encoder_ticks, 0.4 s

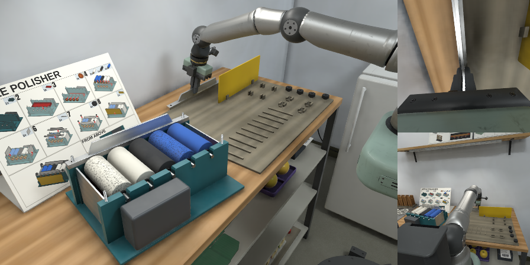R joints 2 77 3 34 -3 58 91, 812 -22 862, 19 -1 -98, -98 3 -19, 5. Torso joints 574. Base. Camera 41 946 1408, 52 -68 -52, -79 -61 0
2074,2924,2077,2431,2013,2710,3083,5,574,0,0,2048

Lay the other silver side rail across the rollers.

2065,2854,2073,2487,2017,2728,3099,0,574,0,0,2048
